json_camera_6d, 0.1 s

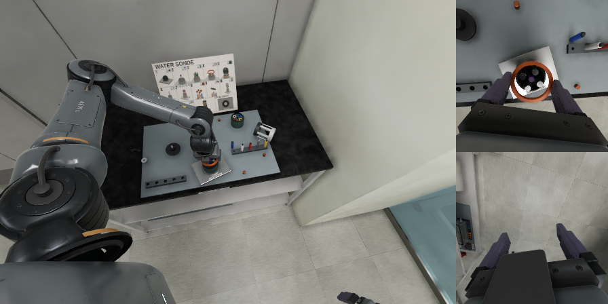R 414 523 605, 0 51 86, 58 70 -41, 94. L -83 23 819, 1 27 96, 100 4 -2, 78. Base. Head 55 59. Camera 1624, 0 -51 -86
{"right": {"position": [0.414, 0.523, 0.605], "rotation": [0.816, -0.498, 0.294, 0.578, 0.702, -0.415], "gripper": 0.094}, "left": {"position": [-0.083, 0.023, 0.819], "rotation": [0.040, -0.961, 0.273, 0.999, 0.035, -0.021], "gripper": 0.078}, "base": [0.000, 0.000, 0.000], "head": [0.954, 1.037]}

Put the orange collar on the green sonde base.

{"right": {"position": [0.414, 0.523, 0.605], "rotation": [0.816, -0.498, 0.294, 0.578, 0.702, -0.415], "gripper": 0.094}, "left": {"position": [-0.084, 0.032, 0.836], "rotation": [0.038, -0.961, 0.273, 0.999, 0.032, -0.027], "gripper": 0.068}, "base": [0.000, 0.000, 0.000], "head": [0.954, 1.037]}
